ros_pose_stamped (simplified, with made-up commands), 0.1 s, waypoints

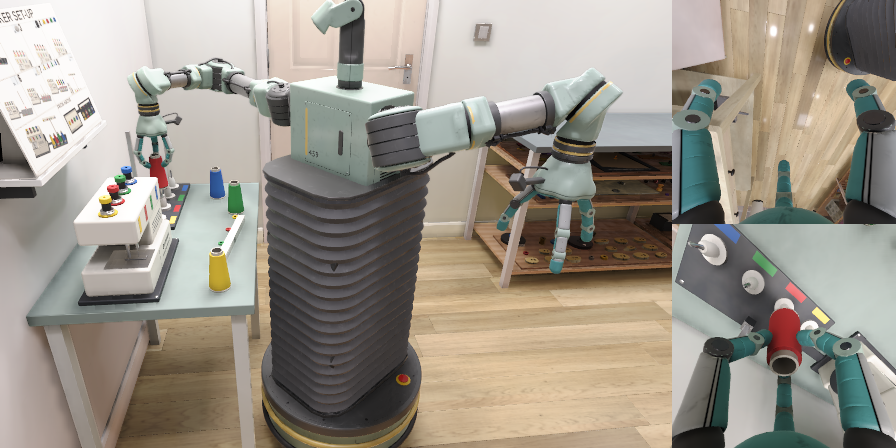R 286 -548 174, 0 0 -100, 50 87 0, 33, tips 0 -23 146, 20 12 146, -23 14 146. L 162 586 311, 0 0 -100, 0 -100 0, 142, tips 0 82 147, 71 -41 147, -71 -41 147. Base. Camera 939 796 698, -66 -59 -46, -68 73 3
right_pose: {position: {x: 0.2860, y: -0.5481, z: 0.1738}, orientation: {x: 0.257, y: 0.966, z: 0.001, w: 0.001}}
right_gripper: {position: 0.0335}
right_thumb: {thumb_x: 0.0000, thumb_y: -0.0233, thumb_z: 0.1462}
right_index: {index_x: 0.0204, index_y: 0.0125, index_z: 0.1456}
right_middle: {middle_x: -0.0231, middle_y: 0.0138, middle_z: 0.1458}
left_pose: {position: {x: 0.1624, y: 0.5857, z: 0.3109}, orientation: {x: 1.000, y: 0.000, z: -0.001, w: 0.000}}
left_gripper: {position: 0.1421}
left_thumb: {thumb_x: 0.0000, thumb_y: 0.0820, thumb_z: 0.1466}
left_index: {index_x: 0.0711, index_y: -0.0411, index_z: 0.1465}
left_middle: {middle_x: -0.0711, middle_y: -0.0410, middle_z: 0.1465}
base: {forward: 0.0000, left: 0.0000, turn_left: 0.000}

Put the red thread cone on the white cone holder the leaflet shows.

right_pose: {position: {x: 0.2823, y: -0.5477, z: 0.1299}, orientation: {x: 0.257, y: 0.966, z: 0.001, w: 0.001}}
right_gripper: {position: 0.0189}
right_thumb: {thumb_x: 0.0000, thumb_y: -0.0019, thumb_z: 0.1357}
right_index: {index_x: -0.0040, index_y: -0.0021, index_z: 0.1308}
right_middle: {middle_x: 0.0019, middle_y: -0.0042, middle_z: 0.1308}
left_pose: {position: {x: 0.1621, y: 0.5861, z: 0.3108}, orientation: {x: 1.000, y: 0.000, z: 0.000, w: 0.001}}
base: {forward: -0.0004, left: -0.0003, turn_left: 0.000}
